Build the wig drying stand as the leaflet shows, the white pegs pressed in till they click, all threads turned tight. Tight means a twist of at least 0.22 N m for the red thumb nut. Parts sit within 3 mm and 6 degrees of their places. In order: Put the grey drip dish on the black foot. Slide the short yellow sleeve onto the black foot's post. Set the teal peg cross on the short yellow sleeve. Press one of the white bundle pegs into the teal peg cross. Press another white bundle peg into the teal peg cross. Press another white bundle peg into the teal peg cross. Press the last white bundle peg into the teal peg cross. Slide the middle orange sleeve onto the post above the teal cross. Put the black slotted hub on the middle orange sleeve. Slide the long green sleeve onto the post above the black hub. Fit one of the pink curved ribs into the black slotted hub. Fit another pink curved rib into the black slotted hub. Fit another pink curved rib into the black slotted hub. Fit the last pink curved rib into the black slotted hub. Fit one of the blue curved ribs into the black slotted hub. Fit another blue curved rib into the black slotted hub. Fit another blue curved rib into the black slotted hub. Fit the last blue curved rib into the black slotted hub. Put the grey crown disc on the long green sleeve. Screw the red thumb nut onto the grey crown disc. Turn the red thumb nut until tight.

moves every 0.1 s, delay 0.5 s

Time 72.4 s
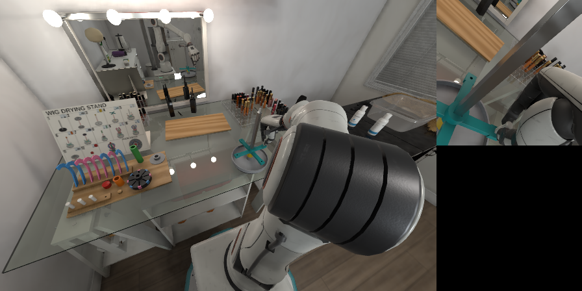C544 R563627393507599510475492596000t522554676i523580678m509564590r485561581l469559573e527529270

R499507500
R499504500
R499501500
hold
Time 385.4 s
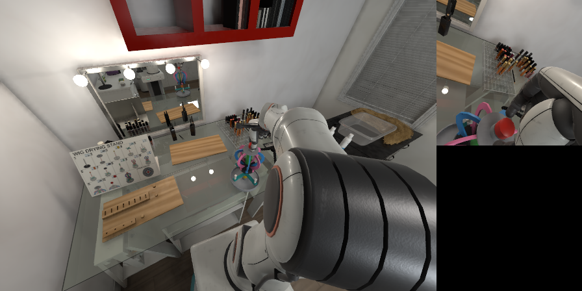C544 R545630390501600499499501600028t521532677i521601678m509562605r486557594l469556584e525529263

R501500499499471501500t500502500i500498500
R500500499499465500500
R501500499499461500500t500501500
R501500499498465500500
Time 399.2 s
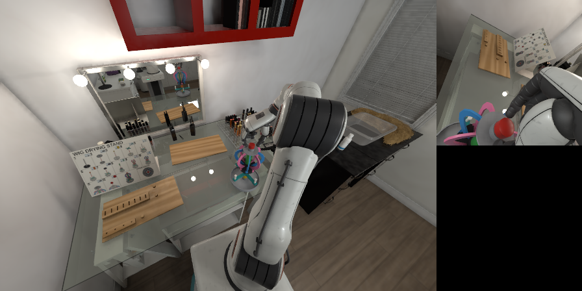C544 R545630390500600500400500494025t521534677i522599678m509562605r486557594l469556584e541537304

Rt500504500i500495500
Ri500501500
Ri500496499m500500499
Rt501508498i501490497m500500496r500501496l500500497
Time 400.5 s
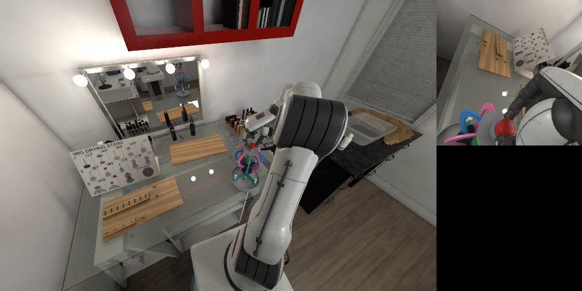C544 R545631390500600500400500497012t521543676i522590678m509562598r486557587l470557579e541537303

R501501499501532500500
R501501499502532500500m500502498r500502498l500501498
R501501499502532500500
R500501499501531499500
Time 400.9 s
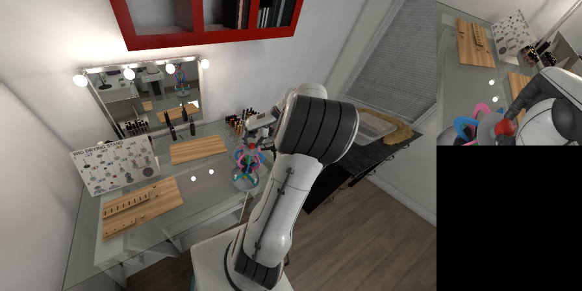C544 R545631390500600499405500531012t521543676i522590678m510562593r486558583l470558575e538533295

R500501499501531499500
R500501499501531499500
R500501499501530499500
R501501499501526499500
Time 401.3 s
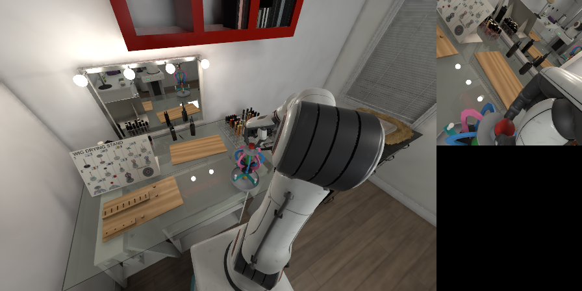C544 R545630390499600499431500572013t522543676i521590678m510564590r486560580l469559572e532530281

R501501499501523499500
R501501499501521499500
R500501499501519499500
R500501499500518499500
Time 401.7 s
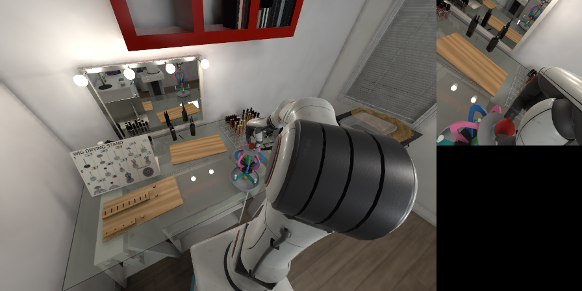C544 R545631390500600499470501596013t522543676i521590678m510564589r486560580l469559572e527529269

R501501499500518500500
R501501499500517500500
R500501499500517499500
R500501499500518499500
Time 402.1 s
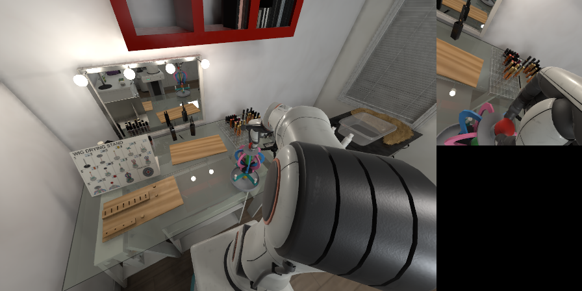C544 R545631390500600500503500600013t522543676i521590678m510564589r486560580l469559572e525529263

R501501499500520500500
R501501500500522500500
R501501500499523500500
R501500500499527500500
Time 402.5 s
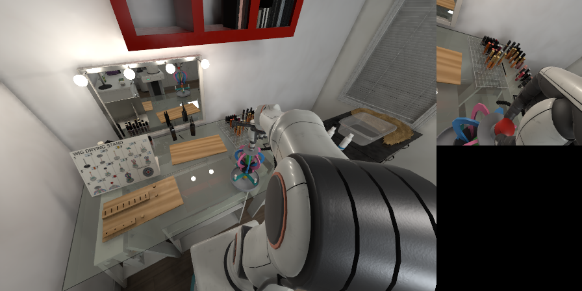C544 R545631390500600500529500596013t522543676i521590678m510564589r486560580l469559572e526529260

R501500500500530499500
R501500500500531499500
R501500500499531500500
R501500500499531501500
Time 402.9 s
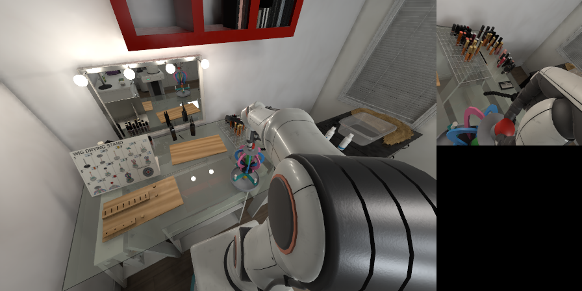C544 R545631390499600501558500581013t522543676i521590678m510564589r486560580l469559572e527529263

R500500500499532500500
R500500500499532500500
R500500500499531501500
R500500499499531501500
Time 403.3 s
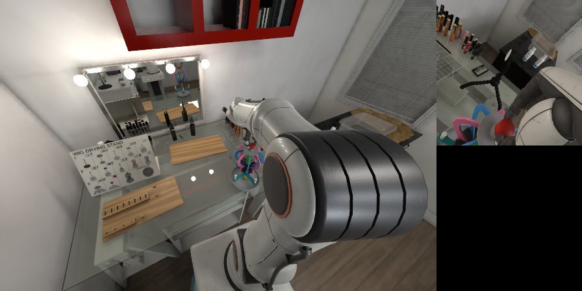C544 R545631390500600501588499547013t522542676i522590678m510564589r486560580l469559572e527529273

R500500499499531501500
R500500499499531501500
R500500499499531501500
R500500499499532501500
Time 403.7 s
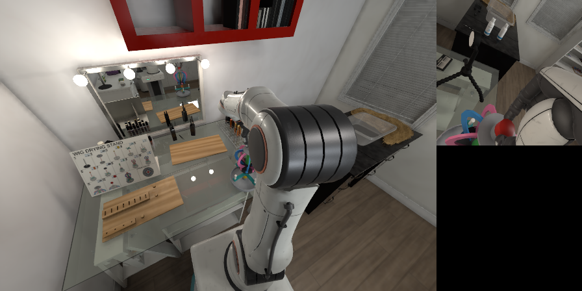C544 R545631390500600501600500500013t521542676i522589678m510564589r486560580l469559572e525531287

R500500499500531501500
R500500499500531502500
R500500499500531502500
R500501499500532502500
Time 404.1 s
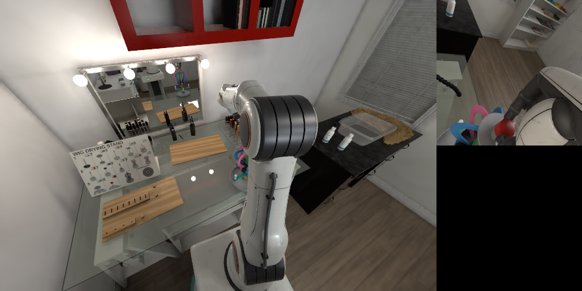C544 R545631390501600501589499454013t521542676i522590678m510564589r486560580l469559572e524535301

R500500499500531502500
R500500499500531502500
R500500499500530502500
R500500499500524502500
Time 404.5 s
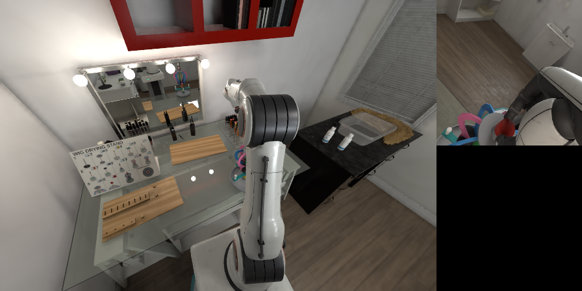C544 R545631390502600501558500419013t521542676i522590678m510564589r486560580l469559572e525540313

R500500499500518502500
R500500499501510502500
hold
hold
